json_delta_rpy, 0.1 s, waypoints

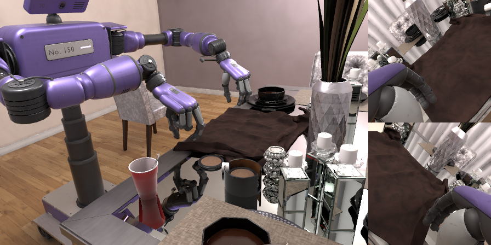R 753 84 82, 0 -1 -100, 98 21 0, 59, tips 26 39 218, 41 124 219, 11 125 219, -17 70 116, -38 69 104. L 741 612 82, -1 0 -100, -98 21 1, 58, tips 26 -39 218, 41 -124 219, 11 -124 219, -17 -70 115, -37 -68 104. Camera 1415 -779 568, -57 74 -37, 81 58 -8

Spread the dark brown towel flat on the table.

{"right": {"position": {"x": 0.0, "y": -0.4, "z": 0.9}, "rotation": {"roll": 0.8, "pitch": 0.1, "yaw": -0.3}, "grip": 0.34, "thumb": {"thumb_x": 0.0, "thumb_y": 0.3, "thumb_z": 0.0}, "index": {"index_x": -0.1, "index_y": -0.9, "index_z": 0.1}, "middle": {"middle_x": 0.0, "middle_y": 0.1, "middle_z": 0.0}, "little": {"little_x": 1.2, "little_y": 0.0, "little_z": -0.3}}, "left": {"position": {"x": 1.0, "y": -0.3, "z": 0.0}, "rotation": {"roll": 0.2, "pitch": -0.4, "yaw": -0.6}, "thumb": {"thumb_x": 0.2, "thumb_y": 0.1, "thumb_z": 0.0}, "index": {"index_x": 0.0, "index_y": 0.4, "index_z": 0.0}, "middle": {"middle_x": 0.0, "middle_y": 0.4, "middle_z": 0.0}, "ring": {"ring_x": 0.0, "ring_y": 0.0, "ring_z": -0.2}, "little": {"little_x": -0.2, "little_y": 0.0, "little_z": -0.3}}}
